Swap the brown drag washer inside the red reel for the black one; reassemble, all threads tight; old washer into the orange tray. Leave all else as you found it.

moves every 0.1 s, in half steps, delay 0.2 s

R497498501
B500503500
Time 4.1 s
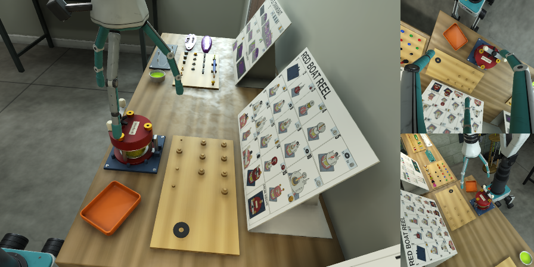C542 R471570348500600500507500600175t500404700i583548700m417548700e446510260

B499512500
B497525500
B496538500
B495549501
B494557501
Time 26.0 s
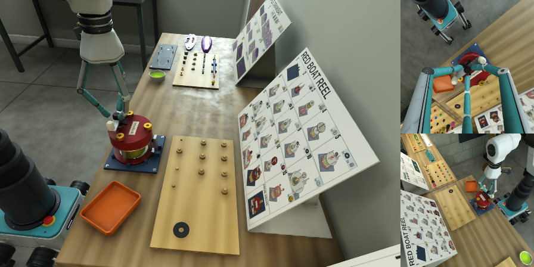C542 R452596369500600500597500523025t500480699i517509699m484509700e428502284

R497508501500652500500
R499508502501644498500
R497506501500604500500
R497502501500556500500
hold
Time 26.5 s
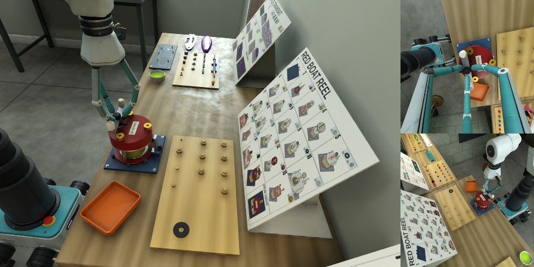C542 R452597369500600500566500424025t500480699i517509699m484509700e425493288

hold
hold
hold
Rt500504500i496498500m505497500
hold
Rt500504500i496498500m505497500
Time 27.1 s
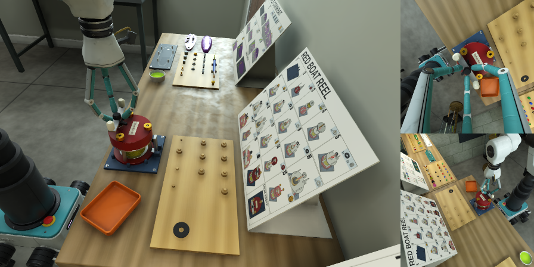C542 R452597369500600500545500411025t500480699i517509699m484509700e424491288

Rt500504500i496498500m501500499
Rt500501500i499499500m503499499
Rt500504498i494497497m508495497
Rt500505498i493496497m509494497
Rm508495497
R499498504500474500500
R499498504500428500500e509520488
R499498504500384500500
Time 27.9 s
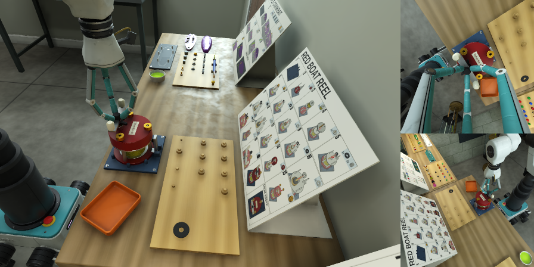C542 R452598369500600500546500411016t500485699i513507699m488507699e424491288

R499498504501358498500
R497498503501350498500e516546474
R497498501501346498500t500505498i494493497m510496497
R497498503498346499500t500506498i493492497m511496496
R497498503498346499500t500507498m512496496e516544485
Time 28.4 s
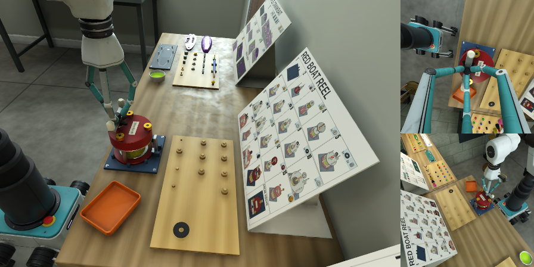C542 R452598369500600501599500487015t500485699i512508699m488506699e427499284

R497498501498346499500
R497498501500346500500t500506498
R497498501500346500500e511540487
R497498503500346500500
R497498503498346499500i492492496
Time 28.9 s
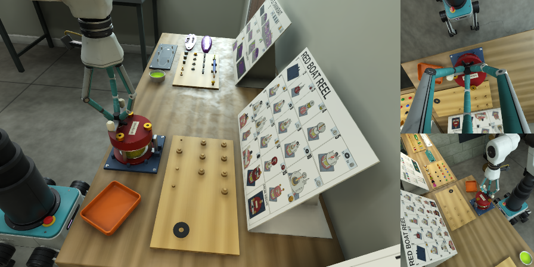C542 R452598369500600500564499576015t500486698i512508699m489507699e430507282

R497496501498346499500e510534491
R497498501498346499500
R497496501500348500500
R497498501500348500500e507536492
R497498501500346500500
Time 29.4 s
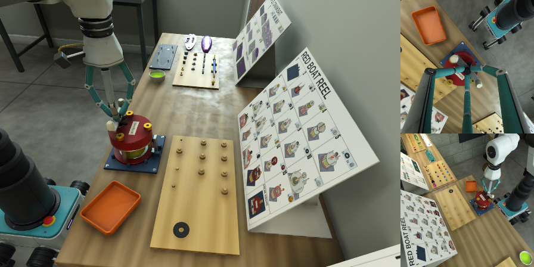C542 R452598369500600500460500592015t500486698i512507699m489507699e433514280

R497498501498346499500e507528494
R497498501498346499500
R499498502500346500500e506528496
R499498502500346500500
R500496500501346498500
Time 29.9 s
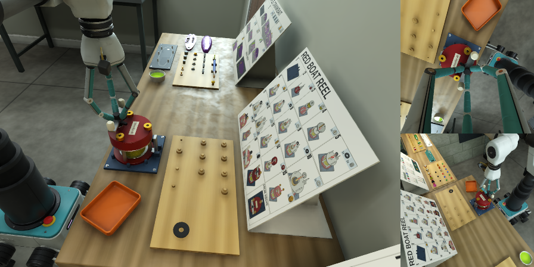C542 R452598369500600500400500506015t500486698i512507699m489507699e434521280

R499496502501346498500e504528495
R499498502501372498500
R499498502500420500500
hold
hold
